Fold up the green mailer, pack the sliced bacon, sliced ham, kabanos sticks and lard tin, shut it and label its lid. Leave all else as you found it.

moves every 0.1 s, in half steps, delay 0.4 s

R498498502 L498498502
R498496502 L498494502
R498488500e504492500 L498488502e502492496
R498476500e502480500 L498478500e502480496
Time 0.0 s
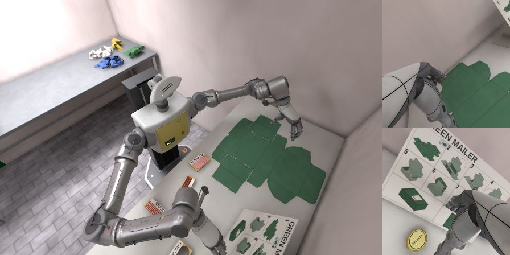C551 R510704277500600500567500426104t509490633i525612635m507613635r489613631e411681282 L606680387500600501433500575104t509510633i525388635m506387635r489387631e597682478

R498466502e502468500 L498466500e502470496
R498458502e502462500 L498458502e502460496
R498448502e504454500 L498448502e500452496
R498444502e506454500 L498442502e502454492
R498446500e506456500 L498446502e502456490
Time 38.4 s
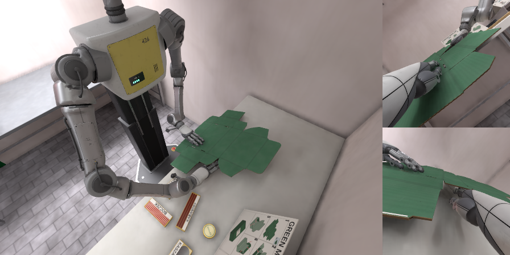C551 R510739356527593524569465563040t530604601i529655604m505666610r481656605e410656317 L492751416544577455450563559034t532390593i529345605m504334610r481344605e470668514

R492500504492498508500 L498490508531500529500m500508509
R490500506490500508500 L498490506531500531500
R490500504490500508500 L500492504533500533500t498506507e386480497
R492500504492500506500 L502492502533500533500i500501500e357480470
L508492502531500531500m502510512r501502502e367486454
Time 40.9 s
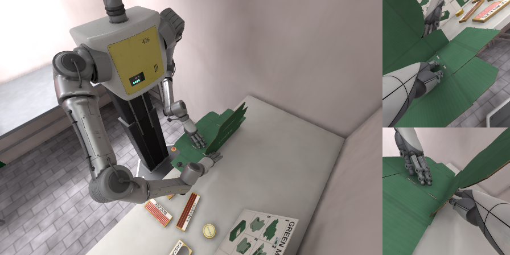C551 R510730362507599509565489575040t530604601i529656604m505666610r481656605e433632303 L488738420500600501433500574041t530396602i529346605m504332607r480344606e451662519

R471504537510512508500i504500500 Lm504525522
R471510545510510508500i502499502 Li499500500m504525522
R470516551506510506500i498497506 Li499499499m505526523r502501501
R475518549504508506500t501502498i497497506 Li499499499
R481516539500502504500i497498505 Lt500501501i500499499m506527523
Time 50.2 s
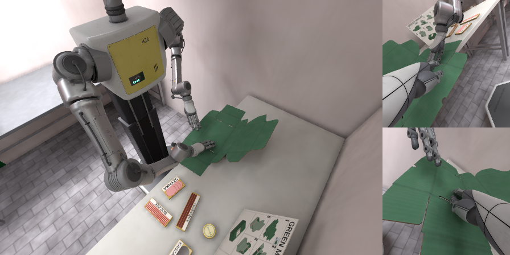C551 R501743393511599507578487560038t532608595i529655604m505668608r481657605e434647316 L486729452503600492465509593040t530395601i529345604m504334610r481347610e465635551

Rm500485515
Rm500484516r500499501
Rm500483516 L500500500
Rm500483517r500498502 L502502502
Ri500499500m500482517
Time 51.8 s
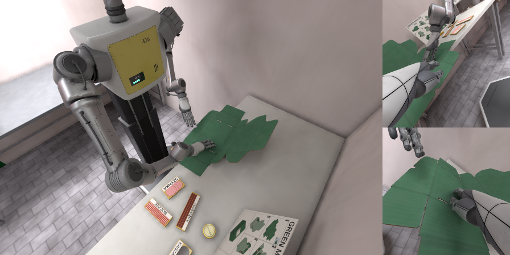C551 R501740393510599507579488561036t531606599i529654606m505661615r481655607e437643315 L478728460503600492465508593040t530395601i529345604m504334610r481347610e449627553

R414490443500522502500i500499500m500514487 L533428465508508502500
R414486445498524500500i500503495m500509491 L521448477506506502500
R415482449498526500500m500505495e403490471 L506476492
R429470464500530500500
R447458480500534500500i501504495 L498500500
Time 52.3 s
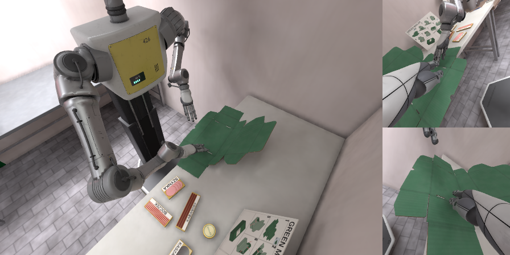C551 R486733382507600504586492550033t530605601i528652609m505656620r481656605e427636303 L484709456501600497470503595040t530395601i529345604m505334610r482347610e480620559

R464450491500534500500
R474446497500534502500e468498497
R484460500498524502500i500499500e484500500
R492482502498510500500e494502502
Ri500503495
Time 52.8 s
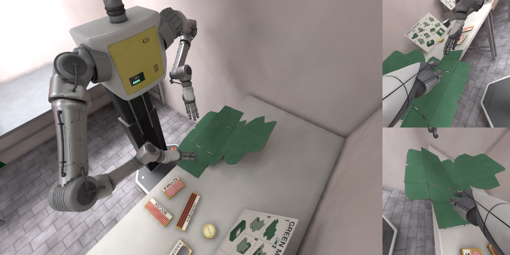C551 R467726371508600502596492526038t530605601i528652609m505666610r481657605e404634297 L486702453500600500473500596040t530395601i529345604m505334610r482347610e490620557

hold
hold
hold
R498498502
R496498502 L496500502
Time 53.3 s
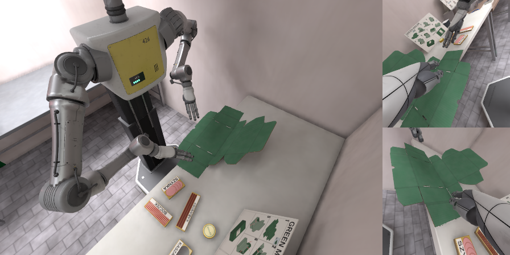C551 R464719371507600501599493510037t530605601i528649611m505666610r481657605e399633296 L486702453499600500473500596040t530395601i529345604m505334610r482347610e490620557

R496498502i500499500
Ri501503496
L498498502
hold
R504502508500504500500 L508504504500498500500
R523512529500518500500 L540520515498490498500
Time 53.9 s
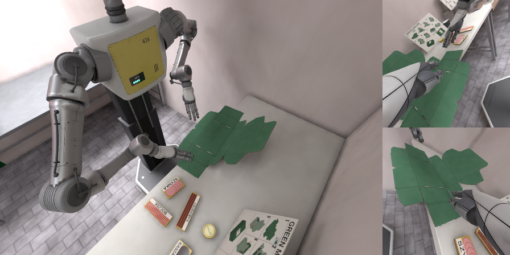C551 R464718371507600501599493510037t530605601i528650611m505666610r481657605e399634296 L486702453500600500473500596040t530395601i529345604m505334610r482347610e490620557

R543522549500530500500e536574555 L571536526498482498500
R552526560500534500500e544584571 L587544533498480498500
R554526560498534500500e542582579 L589544531496480498500
R552526560498534498500e537578587 L587544531496480498500
R550530558498534498500e535572591 L585544531498478496500
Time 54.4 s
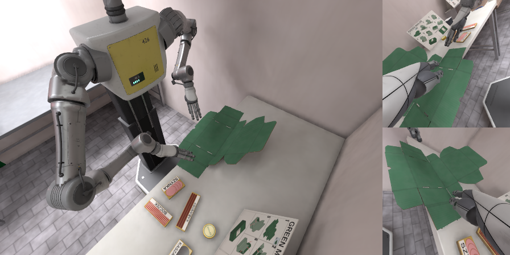C551 R467720375507600501600493502038t530605601i529652609m505666610r481657605e400637299 L492705455500600499468501595040t530395601i529345604m505334610r482347610e490619558

R544544551500530498500e529566593 L585542531498478496500
R537558541500524500500e522554583 L583542529498478496500
R517570525498514500500e510536560 L585542529498480496500
R500568512498506498500e499520538 L581546526496480496500
R488552504i500503496 L575554524496482496500
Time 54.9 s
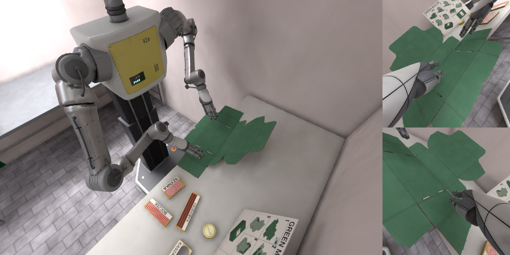C551 R481728389507600498596493472038t530605601i529652609m505666610r481657605e411658319 L515717463501600497451503587040t530395601i529345604m505334610r482347610e488620558

R484534502 L557564520498486498500
R486526502t499497503i500501499 L532574513500492498500
Rt499496505i499499500 L508574508
Rt498494508i499496503m499494508 L492556508
R492514500t498493510i499496503m499493509 L488534510m500501501r499498497
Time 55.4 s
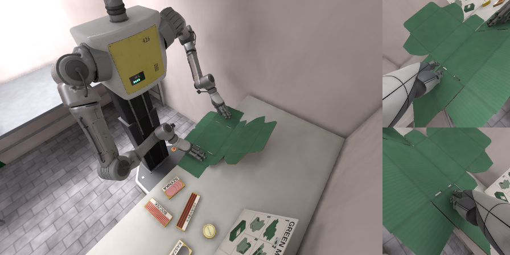C551 R484742394509599496592490463037t532609595i529655604m505669606r481658604e413666333 L537730470504600494437507577040t530395601i529345604m505334610r482347610e485629553

Rt498492511i499495504m499492510r500496504 L488526508r499500499
Rt497491511i499495504m499490511r500496505 Li500501501m500506507r499504504
Rt497488515i499496503m499489512r501495506 Li500503503m500505506r499504504
Rt496487516i500497501 Lt498507509m500506507r499502501
R486514500504502512500t496486517i500495504m500490511r501495506 L492516500t498508510i500503504m500506508r499502501
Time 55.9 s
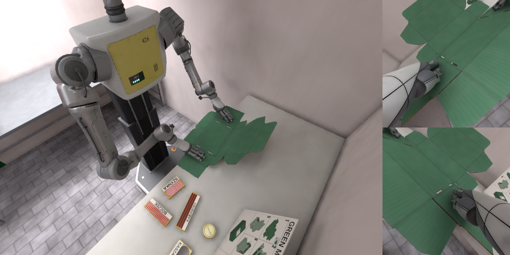C551 R484743395512599496592488463037t532611593i529657602m505671604r481659602e412667335 L539742472507599492436511576038t532390594i529343602m505329604r482342603e476642546

R472516499504508512500i500497503r501495506 L496516488510508508500t497509512i500503504m500509511r499505504
R458516499504514512500t496485517m500490511 L501514474510516508500t497510513i500504505m500510512r499506504
R454518497504518512500t496484518i500499502 L505516464510518508500t497511514m501509510r499502500
R460518495504518510500t495483519i500498503m499490511 L505516462510516508500t496513515i501504504m501510511r499502500
R472518493m499490511r500496504e488506508 L503518474512510508500t496514516m501510511r500501499
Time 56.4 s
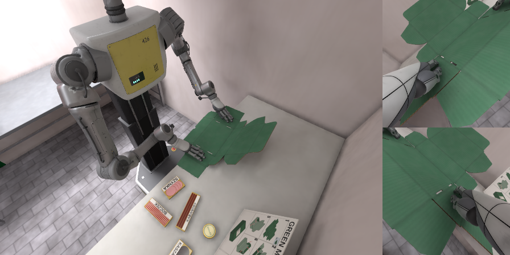C551 R483743395512599496592488463036t532610594i529654603m505669606r481658604e412667335 L539743471508599491436512576037t532390593i529343602m504330604r481341603e474643545

R484518494504506512500t495482520i499497503m499490512 Lt496515517m502510511r500501500
Ri499498502m499489512r499496504 Lt496516518m502510511r501502503
R490520494506504512500t495481520m498488513r499496504 Lm502511512r501500502
Rt495480520i499499502 Lt496517518r501501503
R490520492i499500502m498487513 Lt495518518r501500501
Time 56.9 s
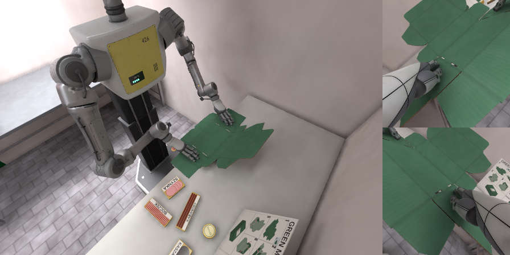C551 R476742396512599494588487454036t532609595i529654604m505668607r482657605e405669338 L541742465507599489445514583036t532391595i528346605m504332607r480344603e482643544

R490512492t494478521i499499502 L498512494t496517518m503511512r500501501
R492488490t494478521i499499502m497487513 L500486492t495518519i502502502
R496466488506500512500i500501500e503488476 L496464490514502508500t495517518m503511511r500499499
R502458484504492510500t495481517i500502498r500502498e511480462 L480452491512504508500t495519517i500498498m503509508r500499499
R506460484502482508500r500503497e517472455 L454454497508506504500t497511509i499497497m502503502r500499499
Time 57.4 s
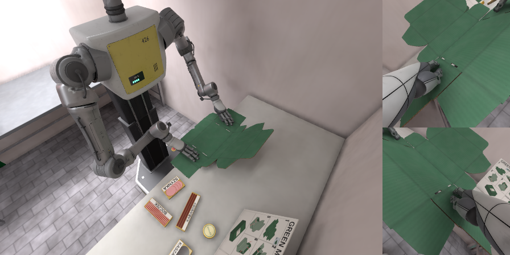C551 R476742395512599494587487453036t531608597i529654606m506667609r481655606e406670338 L541742465508599488445514583037t531393597i528347606m504333609r481344606e482643544

R509474482502472504500t501504497m501507493r500503497e520464447 L420472504504508502500t501496498m499493493r500499500
R509490482502466502500t503512490m502509491r500502498e524460445 L394490509502508500500t503488491m498490490
R509500480502464500500t503513488m502509491e526458447 L384500508500508500500t503488490m498492492
R511502482502464500500t503511490m501505495 L386502509500508500500t502492492m499496496
R513502480500462500500t502507492 L390502509500508502500t502492492
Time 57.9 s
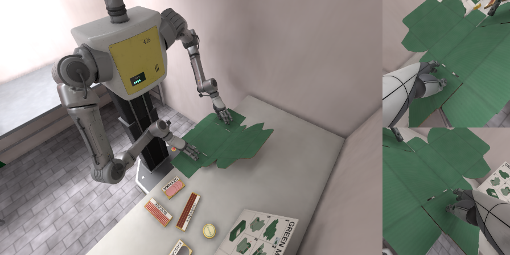C551 R477733392507600496592492461052t526587618i528654605m503655621r481655607e407666331 L535733464504600493447508584052t526413617i529346605m507345620r481344605e490634550

R513502482500462500500 L390504511500508502500
R513502480502464500500e529454457 L388504509498508500500
R511500482502464500500e531454459 L388502509498508500500
R511500480500464500500e531454463 L386502509500508500500
R513502482500462500500 L388504511500508500500
